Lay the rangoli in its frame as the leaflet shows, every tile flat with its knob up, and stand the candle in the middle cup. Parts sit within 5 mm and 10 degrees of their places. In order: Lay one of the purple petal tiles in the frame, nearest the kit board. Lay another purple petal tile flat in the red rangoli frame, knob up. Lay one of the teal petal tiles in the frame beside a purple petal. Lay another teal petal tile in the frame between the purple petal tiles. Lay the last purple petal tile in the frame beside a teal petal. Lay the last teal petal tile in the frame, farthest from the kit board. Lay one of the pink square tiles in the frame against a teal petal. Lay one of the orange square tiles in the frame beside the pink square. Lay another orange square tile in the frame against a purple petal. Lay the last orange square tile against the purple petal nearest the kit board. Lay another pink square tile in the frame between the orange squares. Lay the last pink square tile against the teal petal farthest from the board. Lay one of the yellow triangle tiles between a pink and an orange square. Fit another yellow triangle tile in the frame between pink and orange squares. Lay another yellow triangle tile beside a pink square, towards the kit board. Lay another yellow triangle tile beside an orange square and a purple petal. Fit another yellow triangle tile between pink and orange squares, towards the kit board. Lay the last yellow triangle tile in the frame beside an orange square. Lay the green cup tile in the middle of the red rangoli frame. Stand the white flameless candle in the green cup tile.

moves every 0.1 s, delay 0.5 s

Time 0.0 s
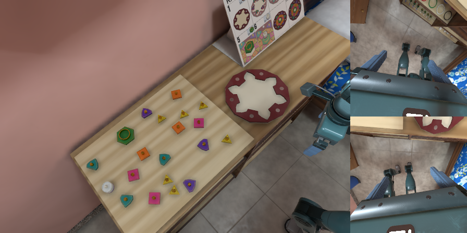C563 R580655308500600501553500585110e642610348 L546651231500600499554501584110e517606162

hold
B501500497
B503500490
B506500480
B509500470
B511500460
B514500451
B516500444
B519500437
B520500432
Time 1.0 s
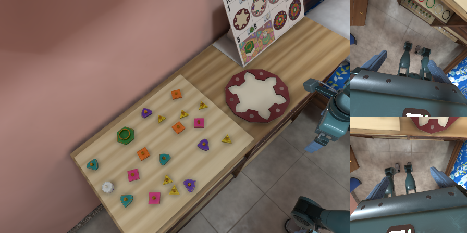C563 R583655312500600501558499581110e647610349 L544651237499600499559501581110e512606170

B521500428
B522499424
B523499422
B523499422
B522499422
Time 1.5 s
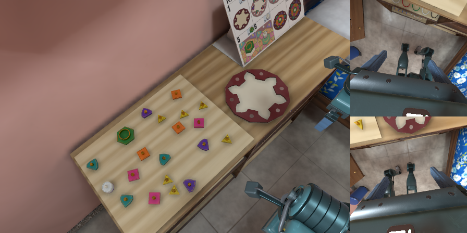C563 R598655326500600501575500567110e668610348 L543651261499600499575501566110e497606203

B521499424
B521500428
B520500432
B518500438
B515500446
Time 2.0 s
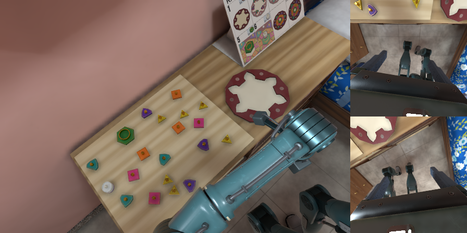C563 R622655339500600501591500542110e696610339 L550651294499600500591501541110e489606252

B513500453
B511500462
B509500471
B506500480
B503500491
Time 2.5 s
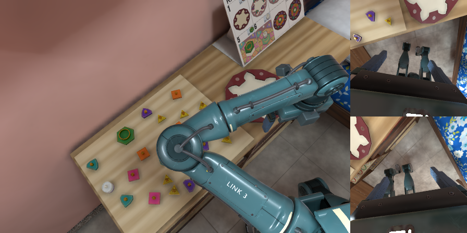C563 R644655344500600500598500518110e716610326 L564651318499600500599501517110e494606292

hold
hold
hold
hold
L494502501500500500460
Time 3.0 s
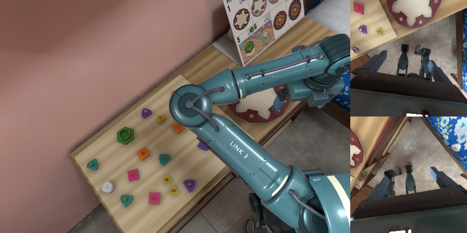C563 R653655345500600500600500508110e722610320 L571651327499600500600501507110e498606308

L486504503500500500460
L474508505500500500460
L464511507500501500460
L455514506500501500460
L450516503500500500460
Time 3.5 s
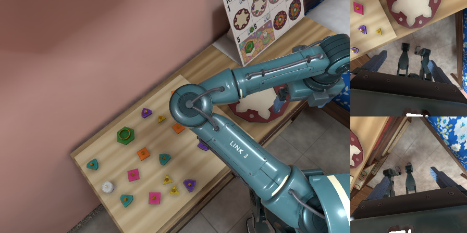C563 R653655345500600500600500508110e722610320 L569651327499600500600501507105e498607307

L450518500500500500460
L451519498500501500460
L450521495
L451523492
L455526489501501501500
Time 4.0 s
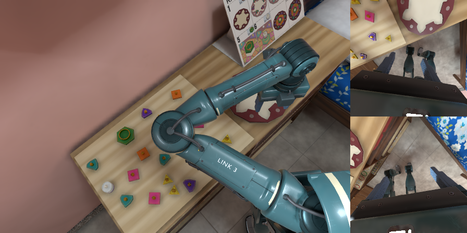C563 R653655345500600500600500508110e722610320 L549657330500600500600500506060e485615292

L457529488
L461534487
L466538487
L475540489
L484538493500501500500
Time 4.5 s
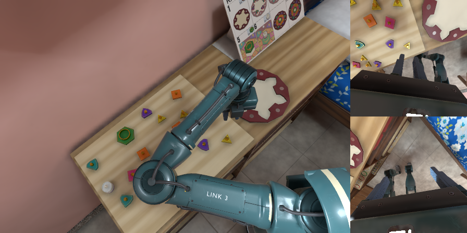C563 R653655345500600500600500508110e722610320 L520672327500600500600500504020e477623268

L492530496
L497521499
L499511500
L500505500
hold
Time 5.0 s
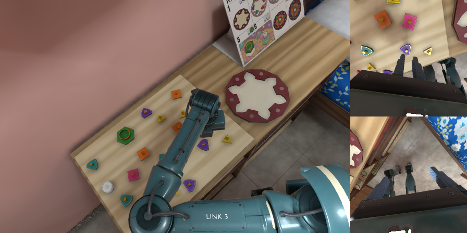C563 R653655345500600500600500508110e722610320 L506690322500600500600500504020e476625254

L501500500
hold
hold
L502505499
L503511498
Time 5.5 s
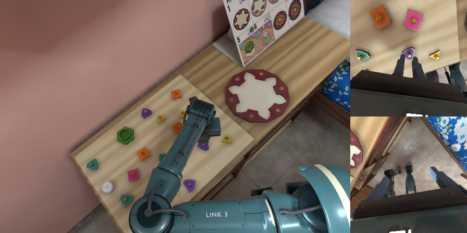C563 R653655345500600500600499508110e722610320 L505697322500600500600500503020e476625254

L502515499
L501517499
L501515499
L500510500
L500505500
hold
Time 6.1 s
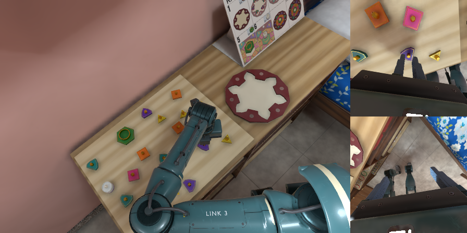C563 R653655345500600500600499508110e722610320 L506701321500600500600500503020e476626255

hold
L500500500500500500488
hold
hold
hold
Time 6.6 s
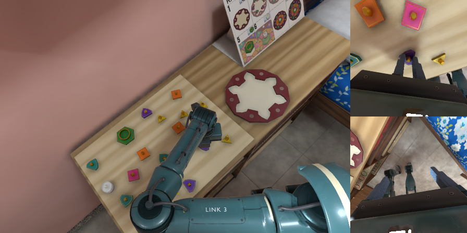C563 R653655345500600500600499508110e722610320 L506706321500600500600500503020e476626256

L500499500
L500495500500500500497
L501488501501499500497
L504479505500497500497
L509473510500494500500
L519474520500491500500
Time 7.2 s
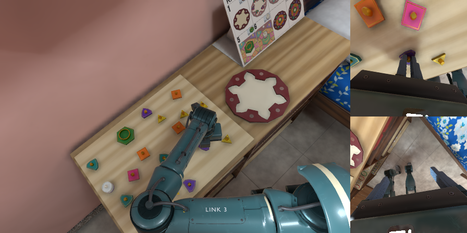C563 R653655345500600500600499508110e722610320 L506706321500600500600500503011e476626256

Re500501500 L528479529500488500500e501499539
L532487534499487500500
L532493536500487500500
L533498536500487499500
L534500537500487499500
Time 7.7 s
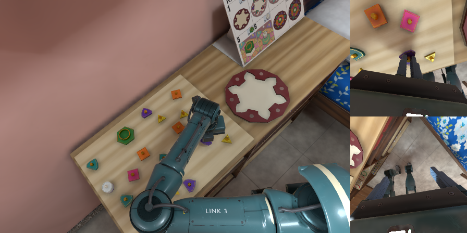C563 R653655345500600500600499508110e722610320 L511694326500600501599500512011e476626260

L534504537500487500500
L533508535501487500500
L527513529501487500500e518503534
L521517523500487500500
L512517514500490500500
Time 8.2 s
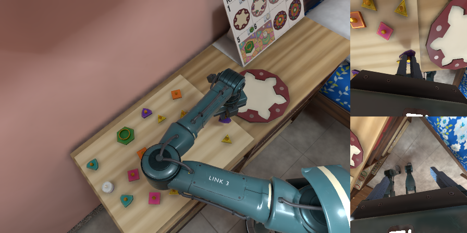C563 R653655345501600501600499508110e722611320 L529691345500600500593500536011e482626287

L504514505501493500500
L500508501501496500500
L500504500
L500502500
hold
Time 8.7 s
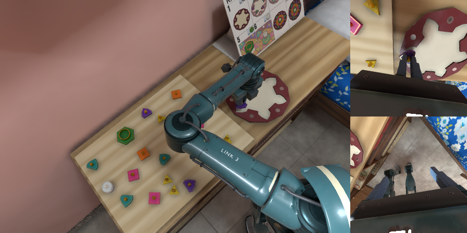C563 R653655345501600500600499508110e722611320 L544698358500600499582501557011e493629305

hold
L500500499
L501501499
L502503498500501500500
L502504498
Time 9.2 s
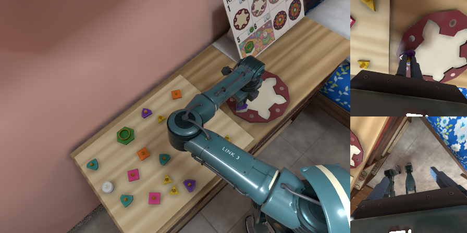C563 R653655345500600500600499508110e722611320 L544701359500600500580500560011e493630305

L501506499
L500507500
L500508501
L500508500
L500507500
L500505500
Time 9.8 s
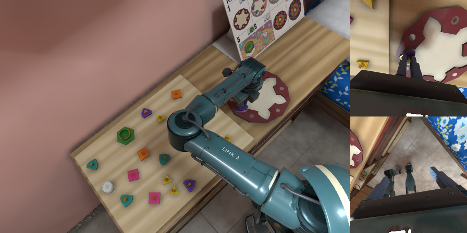C563 R653655345500600500600500508110e722611320 L544702358500600500581500559011e493631305

hold
hold
L500501500500500500510
L500501500500500500509
hold
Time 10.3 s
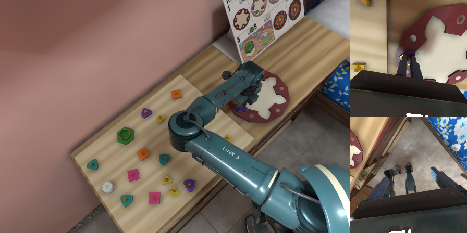C563 R653655345500600500600500508110e722611320 L544706358500600500581500559011e493632305

hold
L500497500
L500491500
L498482499
L494472496500499500500
L484471488500498500500
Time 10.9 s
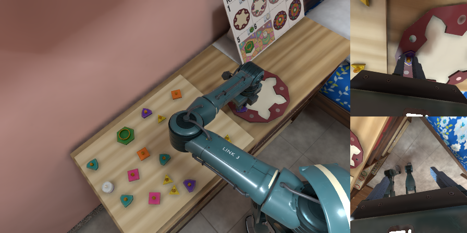C563 R653655345500600500600499508110e722611320 L544706358500600500581500559020e494632305

L470477479500497500500e480487468
L462486471500497499500e477490457
L460494467500497499500
L462499465499496500500
L464500464499496501500
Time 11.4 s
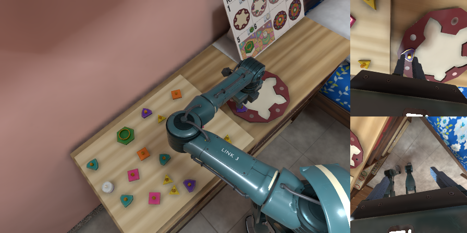C563 R653655345500600500600500508110e722611320 L542697357500600501580500560020e490628301

L466500461500497501500
L467501459500497500500
L469501458500496500500
L473500457499496500500
L476500455499497500500
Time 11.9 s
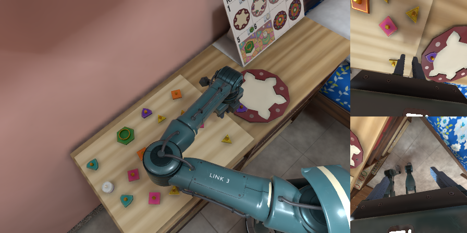C563 R653655345500600500600500508110e722611320 L521692341500600500576500565020e479626276

L477501453500497500500e511498444
L480501452500496500500e516499444
L482500451499496500500e520500446
L485502453499497500500
L489505458500497500500
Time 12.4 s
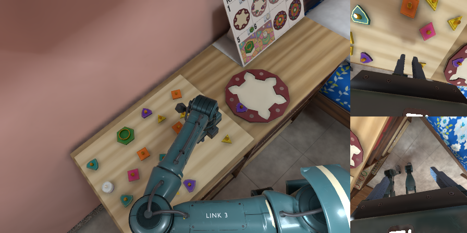C563 R653655345500600500600500508110e722611320 L503692318500600500571500570020e477624245

L493508468500497501500
L495510481499497501500
L498509492
L499507497
hold
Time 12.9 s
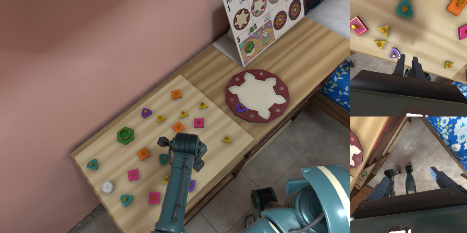C563 R653655345500600500600500508110e722611320 L492692292500600500567499575020e488623216

hold
hold
L501506500
L501512499
L500516499e498503501
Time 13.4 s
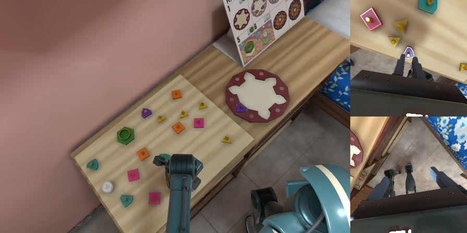C563 R653655345500600500600499508110e722611320 L490697285500600500564500577020e491622212

L500518499
L500515500
L500511500
L500506500
hold
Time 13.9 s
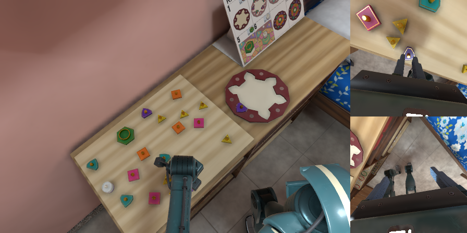C563 R653655345500600500600500508110e722611320 L491701285500600500564500576020e490622213

hold
L500500500500500500488
hold
hold
hold
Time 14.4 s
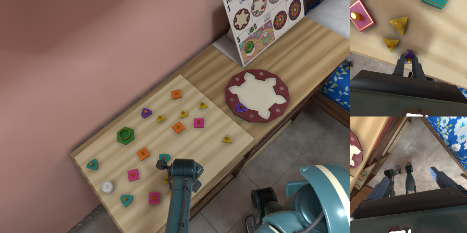C563 R653655345500600500600500508110e722611320 L491706284500600500564500576020e489622215

L500499500
L500493500500500500497
L501486502500500500497
L502478509500502499497
L504471519500504499497e494504508
L508473533500507500497e484508524
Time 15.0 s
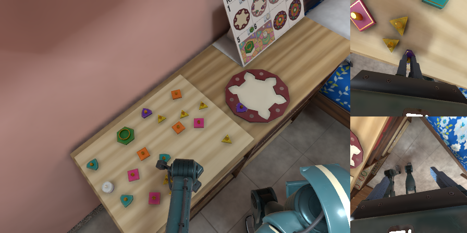C563 R653655345500600500600499508110e722611320 L491706284500600500564500576011e489622215

L512480544500509500497
L514488550500510500497
L517493551500510500497
L520497549500510500497
L523499548500510500497
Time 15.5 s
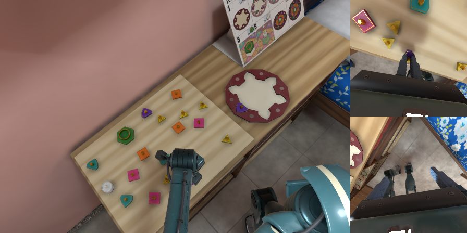C563 R653655345500600501600499508110e722611320 L493694293500600500569500572011e486624219

L525500547501510500497
L528500546501510500497
L532500544500510500497
L534500541500510500497
L537500538501510500497e510498552
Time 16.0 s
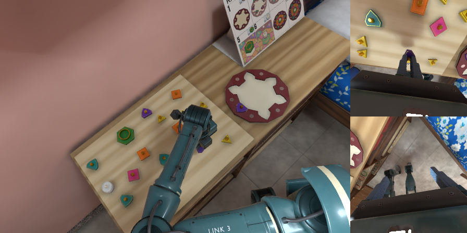C563 R653655345501600500600499508110e722611320 L506690322500600499583500556011e477625250

L540500536501510500497
L542499533501510500497
L544499530500510500497
L545500527500510500497
L548500524501510500497
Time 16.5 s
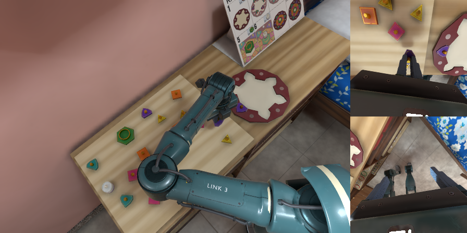C563 R653655345501600500600499508110e722611320 L523691342500600500591500541011e480625281

L550500521501510500497
L550501518500510499497e533500537
L550504515500510499497e535500534
L550508513501510500497
L545515510500510500497
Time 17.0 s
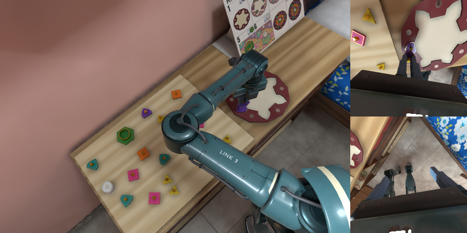C563 R653655345501600500600499508110e722611320 L549691358500600500597500523011e494626306

L538519507500510500497
L523519504501508500500
L511516502501506499500
L503510500
L500504500
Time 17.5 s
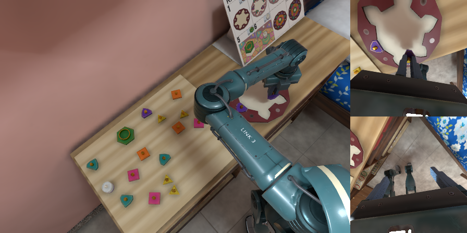C563 R653655345501600500600499508110e722610320 L576694364500600500600500504011e514629323

L499501500500500500497
L500501500500500500497
L500500500500500500497
L500500500500500500497
L500500500500500500497
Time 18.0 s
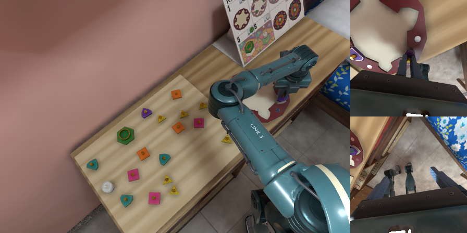C563 R653655345501600500600499508110e722610320 L583701365501600500600500495011e519633326

L500501500500501500497
L500503500500502501497
L500506501
L500508501500501500497
L500508500500501500497
L500508500500500500497
L500507500500500500497
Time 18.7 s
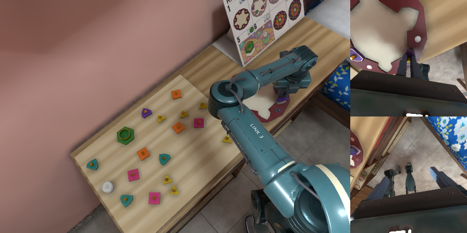C563 R653655345500600500600499508110e722610320 L583702365500600500600500494011e520633326

L500505500500500500497
L500502500500500500497
hold
hold
L500501500500500500510
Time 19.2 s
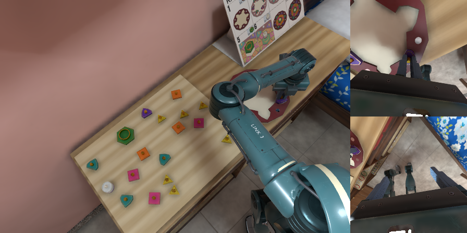C563 R653655345500600500600500508110e722610320 L583706365500600500600500492011e520635326

L500501500500500500509e499497500
hold
hold
L500497500
L500492500
L498482499
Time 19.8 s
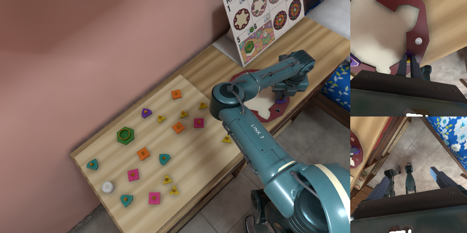C563 R653655345500600500600499508110e722611320 L583707365500600500600500492019e521635326

L494471496500499499500
L484469490
L469476483500499500500
L459485478500498500500e464488474
L455493476
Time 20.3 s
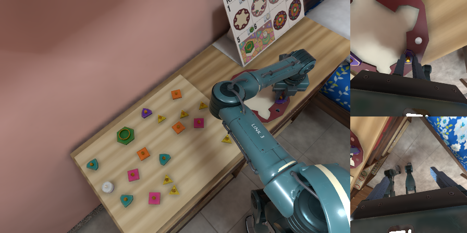C563 R653655345500600500600500508110e722611320 L583703365500600500600500492020e520633326

L455498475499499500500
L454500475499498501500
L453501475
L455501475500499500500
L455500475500498500500
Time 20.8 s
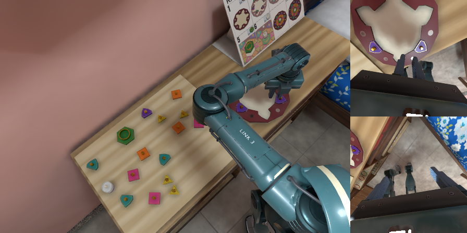C563 R653655345500600500600500508110e722611320 L567692358500600501600500495020e502626315

L454500475
L454500476500499500500
L454500476500498500500
L455501475
L455501475499499501500
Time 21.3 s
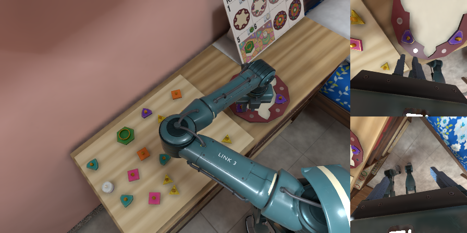C563 R653655345500600500600500508110e722611320 L542692345500600500600500497020e485626292

L454500475500498501500
L454500475500498500500
L455500476
L455500476500498500500e504499465
Re500500500 L454500475e505502467
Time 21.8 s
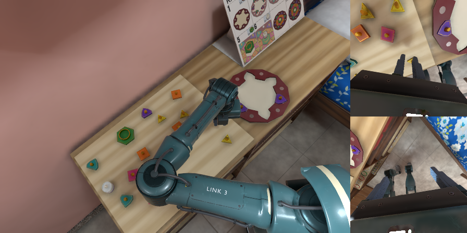C563 R653655345500600500600500508110e722611320 L516692332500600500600500500020e477626265

L453500475500498501500
L456502477
L462505479500499500500
L471508484500499500500
L482511490500499501500
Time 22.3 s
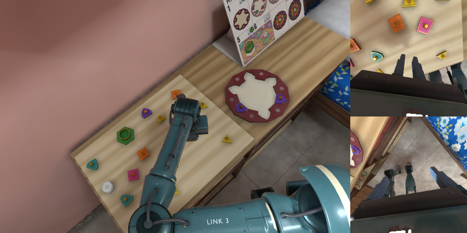C563 R653655345500600500600500508110e722611320 L490692320501600500600499503020e477625244

L492510497500499501500
L498506499
L500503500
hold
hold
